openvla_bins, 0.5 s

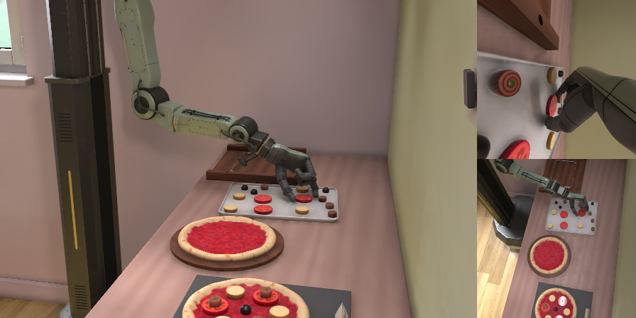R 192 105 1639, 31 85 -42, 90 -12 41, 37, tips 19 18 149, 19 95 150, 8 53 89, -13 48 80. Camera 1404, 0 -96 -30

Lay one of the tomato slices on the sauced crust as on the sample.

128 128 128 128 128 128 62 128 131 128 128 125 128 128 128 126 128 128 125
